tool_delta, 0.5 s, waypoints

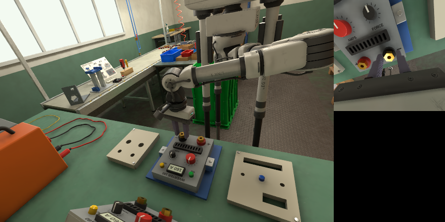R -11 399 490, 0 100 0, -81 0 59, 33. Camera 468, -9 50 86, 98 17 0

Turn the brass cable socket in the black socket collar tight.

R500500500500500372500
